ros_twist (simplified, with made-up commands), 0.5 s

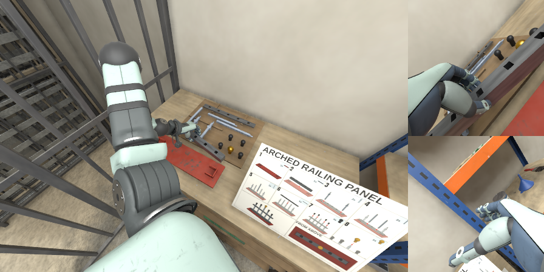R 444 -310 430, 53 85 1, 84 -52 -13, 81, tips 13 -10 103, 18 89 104, 3 90 105, -11 90 102. L 336 462 93, 26 -15 -95, -96 -14 -24, 25, tips 12 -20 104, 17 -58 105, 3 -58 105, -10 -58 102. Base. Head 54 52. Camera 97 63 687, 36 50 -78, 81 -59 0

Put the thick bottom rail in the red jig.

right_twist: {linear: {x: 0.000, y: 0.000, z: 0.000}, angular: {x: 0.00, y: 0.00, z: 0.00}}
right_gripper: {position: 0.081}
right_thumb: {thumb_x: 0.000, thumb_y: 0.000, thumb_z: 0.000}
right_index: {index_x: 0.000, index_y: 0.000, index_z: 0.000}
right_middle: {middle_x: 0.000, middle_y: 0.000, middle_z: 0.000}
right_ring: {ring_x: 0.000, ring_y: 0.000, ring_z: 0.000}
left_twist: {linear: {x: -0.150, y: -0.023, z: -0.053}, angular: {x: 0.00, y: 0.21, z: 0.40}}
left_gripper: {position: 0.011}
left_thumb: {thumb_x: 0.000, thumb_y: 0.000, thumb_z: 0.000}
left_index: {index_x: 0.000, index_y: 0.000, index_z: 0.000}
left_middle: {middle_x: 0.000, middle_y: 0.000, middle_z: 0.000}
left_ring: {ring_x: 0.000, ring_y: 0.000, ring_z: 0.000}
cmd_vel: {linear: {x: 0.000, y: 0.000}, angular: {z: 0.000}}
head: {pan: 0.00, tilt: 0.00}
